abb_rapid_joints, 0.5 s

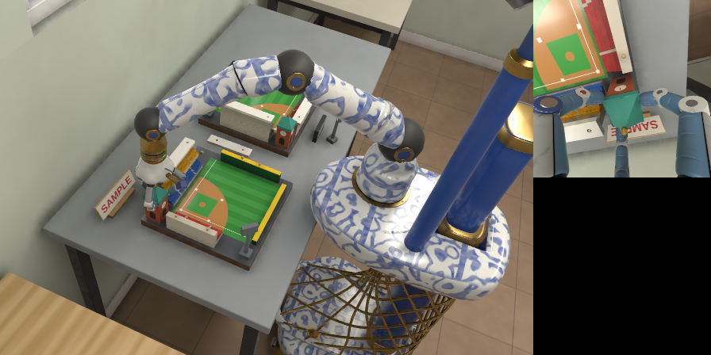R joints -20 54 15 66 -15 61 -8, 584 276 931, 1 -1 -100, 72 70 0, 53, tips 0 -36 138, 29 17 136, -30 17 137. Torso joints 579. Base. Camera 129 961 1934, 17 -65 -74, -92 -37 12
MoveAbsJ [-20.3,54.3,14.8,66.0,-14.7,61.4,-7.9], vmax, fine, tool0;
g_MoveTo 53.0;
Set_thumb [0.0,-36.2,138.0];
Set_index [28.8,16.8,136.5];
Set_middle [-29.5,16.6,136.6];
Set_torso [578.6];
Set_base [0.0,0.0,0.0];

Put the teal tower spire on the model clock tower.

MoveAbsJ [-20.4,54.7,14.7,66.2,-14.7,60.9,-7.8], vmax, fine, tool0;
g_MoveTo 37.9;
Set_thumb [0.0,-31.4,136.6];
Set_index [23.1,13.8,134.4];
Set_middle [-24.0,13.5,134.7];
Set_base [-0.2,-0.2,0.0];
